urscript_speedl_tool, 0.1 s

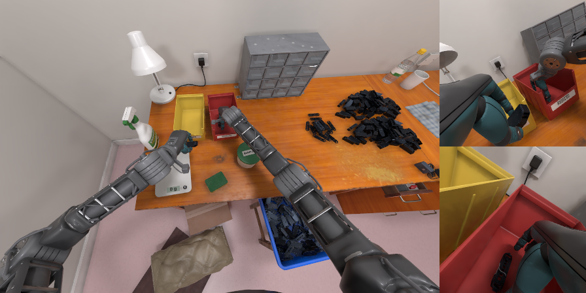R 8 698 524, -9 99 8, -14 -9 99, 58, tips 15 -3 124, 15 97 125, 6 43 74, -10 41 65. L -121 540 283, 22 94 27, -6 29 -95, 7, tips 15 -30 124, 16 -61 125, 7 -44 66, -10 -41 60. Base. Head -9 63. Camera 1474, 0 89 45, 100 0 0

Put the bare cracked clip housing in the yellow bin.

speedl(in_tool([0.004, 0.000, -0.146, 0.00, 0.00, 0.00]), a=5) # right
rq_move(101) # right
set_thumb([0.000, 0.000, 0.000]) # right
set_index([0.000, 0.000, 0.000]) # right
set_middle([0.000, 0.000, 0.000]) # right
set_ring([0.000, 0.000, 0.000]) # right
speedl(in_tool([0.000, 0.000, 0.000, 0.00, 0.00, 0.00]), a=5) # left
rq_move(255) # left
set_thumb([0.000, 0.000, 0.000]) # left
set_index([0.000, 0.000, 0.000]) # left
set_middle([0.000, 0.000, 0.000]) # left
set_ring([0.000, 0.000, 0.000]) # left
set_base([0.000, 0.000, 0.00])
set_head([0.00, 0.00])
